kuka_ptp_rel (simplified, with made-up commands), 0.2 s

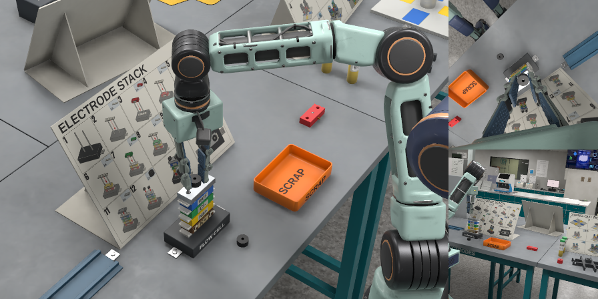R joints 50 31 85 94 -31 84 -118, 464 80 200, 0 -1 -100, 40 92 0, 25. Torso joints 255. Base. Camera -180 880 1182, 43 -61 -67, -81 -59 1

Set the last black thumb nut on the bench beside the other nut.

PTP_REL {A1 4.36, A2 -6.29, A3 -0.21, A4 3.70, A5 6.09, A6 -3.20, A7 13.85}
GRIP(16.4)
